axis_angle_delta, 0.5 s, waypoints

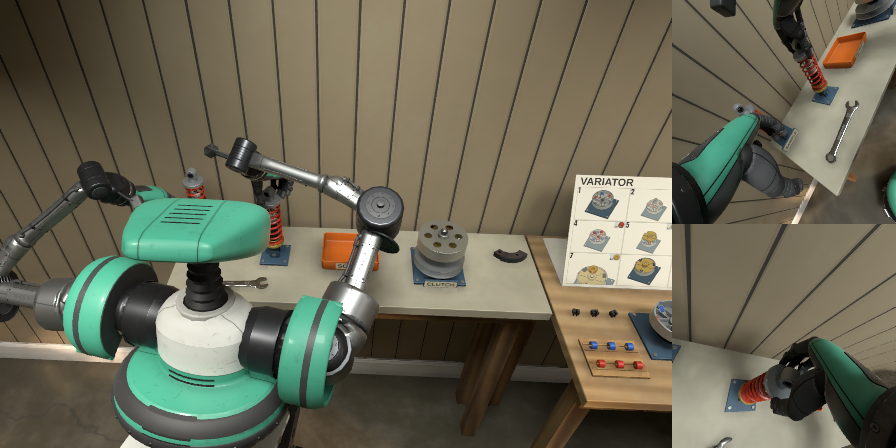R 517 50 1031, 0 0 -100, 98 -20 0, 48, tips 11 14 124, 21 77 125, 4 77 126, -12 71 122, -28 73 109. L 350 263 1029, 0 0 -100, -94 34 0, 70, tips 15 -5 125, 24 -89 125, 6 -90 125, -10 -40 66, -22 -39 59. Base. Camera -401 -356 1812, 73 18 -66, 24 -97 1

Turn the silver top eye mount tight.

right position: 0.0 -0.1 -0.1; rotation: -0.01 0.02 -1.00 11.7; gripper: 3.3; thumb: 0.3 3.4 -0.8; index: -0.1 -2.1 -0.5; middle: 0.0 -1.4 -0.4; ring: 0.0 -0.6 -0.1; little: 0.0 -0.2 0.0
left position: 0.0 0.0 0.0; gripper: 7.0; thumb: 0.0 0.0 0.0; index: 0.0 0.0 0.0; middle: 0.0 0.0 0.0; ring: 0.0 0.0 0.0; little: 0.0 0.0 0.0
base: 0.0 0.0 0.0
